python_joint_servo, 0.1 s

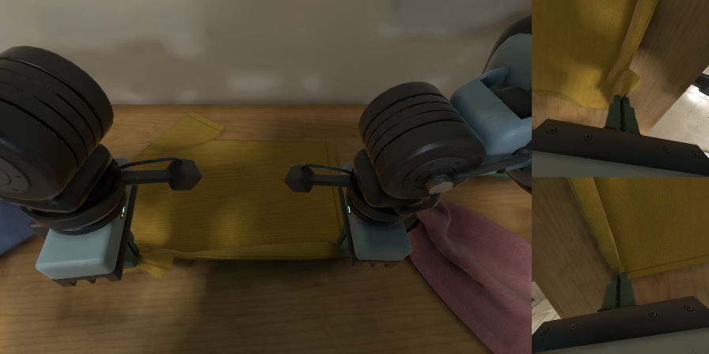R joints 148 34 -111 132 -80 72 5, 367 -118 48, 0 0 -100, 100 -3 0, 4. L joints -45 138 91 138 104 -97 15, 337 173 89, -2 14 -99, -99 -16 0, 3. Torso joints 303. Base. Head 0 52. Camera 221 0 396, 62 0 -79, 0 -100 0
right.servo_j([2.575, 0.587, -1.930, 2.304, -1.390, 1.258, 0.087])
right.gripper.move(0.004)
left.servo_j([-0.779, 2.407, 1.588, 2.405, 1.818, -1.699, 0.264])
left.gripper.move(0.003)
torso.move(0.303)
base.move(0.000, 0.000, 0.000)
head.move(-0.002, 0.907)

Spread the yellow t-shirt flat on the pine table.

right.servo_j([2.576, 0.588, -1.927, 2.295, -1.384, 1.262, 0.077])
right.gripper.move(0.000)
left.servo_j([-0.763, 2.387, 1.590, 2.387, 1.825, -1.683, 0.190])
left.gripper.move(0.001)
